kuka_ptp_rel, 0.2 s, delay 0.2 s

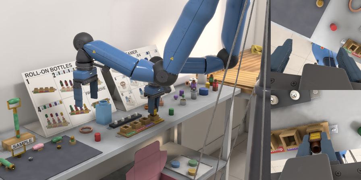R joints -29 -2 94 -4 -89 45, 402 -56 56, 9 -3 -100, -28 -96 0, 23. L joints 12 18 97 0 -115 -12, 521 309 208, 0 0 -100, 0 -100 0, 94. Torso joints 819. Base. Camera -252 1427 681, 43 -85 -31, -90 -45 -1

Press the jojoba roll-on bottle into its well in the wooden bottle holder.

R: PTP_REL {A1 0.00, A2 0.01, A3 0.04, A4 0.00, A5 -0.06, A6 0.00}
R: GRIP(0.0)
